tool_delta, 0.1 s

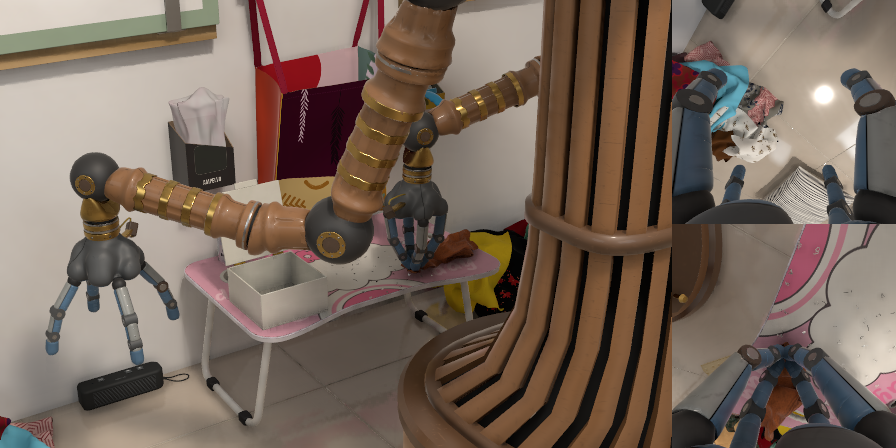R 146 902 1917, -2 100 -1, -19 1 98, 7, tips 0 -11 180, 9 0 180, 0 16 180, -13 2 180. L -406 849 1546, 0 100 0, 85 0 52, 195, tips 0 110 179, 110 0 179, 0 -110 179, -110 0 179. Base. Camera 1197, -1 39 92, 100 2 0

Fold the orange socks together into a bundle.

R489509480503508501493t500512494i484499490m501484491r515498492 L500500500500500500500 B500500500
